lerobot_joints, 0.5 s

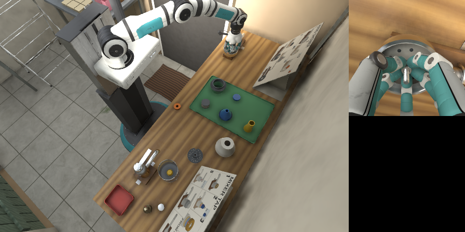R joints -57 77 45 0 58 10, 451 605 57, 0 0 -100, 68 74 0, 12, tips 0 -15 146, 14 -5 146, 8 10 146, -8 11 146, -13 -5 146. Torso joints 833. Base. Camera 721 -396 1066, -30 33 -90, 84 54 -8
{"j1.pos": -57.1, "j2.pos": 77.2, "j3.pos": 44.6, "j4.pos": -0.1, "j5.pos": 58.0, "j6.pos": 9.8, "grip.pos": 7, "thumb_x.pos": 0.0, "thumb_y.pos": -14.9, "thumb_z.pos": 145.7, "index_x.pos": 13.6, "index_y.pos": -4.7, "index_z.pos": 145.7, "middle_x.pos": 8.3, "middle_y.pos": 10.3, "middle_z.pos": 145.7, "ring_x.pos": -8.1, "ring_y.pos": 10.6, "ring_z.pos": 145.7, "little_x.pos": -13.3, "little_y.pos": -4.6, "little_z.pos": 145.8, "t1.pos": 833.1, "forward.pos": 0.0, "left.pos": 0.0, "turn_left.pos": 0.0}

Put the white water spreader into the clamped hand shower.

{"j1.pos": -57.1, "j2.pos": 76.3, "j3.pos": 45.5, "j4.pos": -0.2, "j5.pos": 57.8, "j6.pos": 9.7, "grip.pos": 16, "thumb_x.pos": 0.0, "thumb_y.pos": -24.4, "thumb_z.pos": 145.9, "index_x.pos": 22.1, "index_y.pos": -8.0, "index_z.pos": 146.0, "middle_x.pos": 13.3, "middle_y.pos": 17.6, "middle_z.pos": 145.9, "ring_x.pos": -12.8, "ring_y.pos": 17.9, "ring_z.pos": 145.8, "little_x.pos": -21.5, "little_y.pos": -7.0, "little_z.pos": 146.0, "t1.pos": 833.1, "forward.pos": -0.1, "left.pos": -0.2, "turn_left.pos": 0.0}
